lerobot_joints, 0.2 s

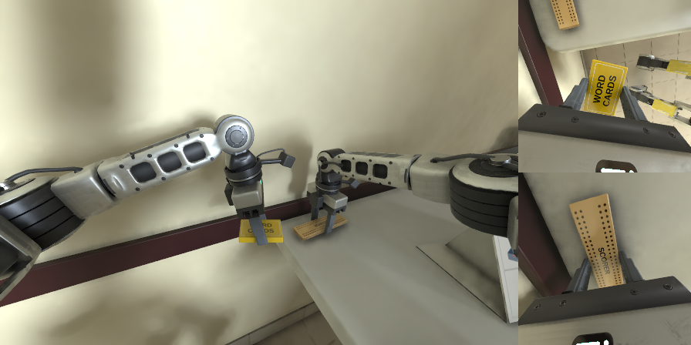R joints 98 20 -116 50 -69 77 -90, 596 -197 22, 0 0 -100, -90 -44 0, 50. L joints 88 18 -73 89 93 -94 -18, 449 -7 136, 0 -24 -97, -100 0 0, 58. Torso joints 245. Base. Camera 133 -1 411, 91 -1 -42, -1 -100 0
{"right_j1.pos": 97.7, "right_j2.pos": 19.6, "right_j3.pos": -116.1, "right_j4.pos": 49.9, "right_j5.pos": -68.9, "right_j6.pos": 77.3, "right_j7.pos": -89.6, "right_grip.pos": 45, "left_j1.pos": 88.3, "left_j2.pos": 18.1, "left_j3.pos": -72.7, "left_j4.pos": 89.4, "left_j5.pos": 92.6, "left_j6.pos": -93.8, "left_j7.pos": -18.4, "left_grip.pos": 52, "t1.pos": 245.0, "forward.pos": 0.0, "left.pos": 0.0, "turn_left.pos": 0.0}

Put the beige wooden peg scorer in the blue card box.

{"right_j1.pos": 101.0, "right_j2.pos": 19.9, "right_j3.pos": -115.0, "right_j4.pos": 50.2, "right_j5.pos": -68.2, "right_j6.pos": 81.0, "right_j7.pos": -89.6, "right_grip.pos": 43, "left_j1.pos": 88.3, "left_j2.pos": 18.1, "left_j3.pos": -72.6, "left_j4.pos": 89.5, "left_j5.pos": 92.7, "left_j6.pos": -93.8, "left_j7.pos": -18.4, "left_grip.pos": 51, "t1.pos": 245.2, "forward.pos": 0.0, "left.pos": 0.0, "turn_left.pos": 0.0}
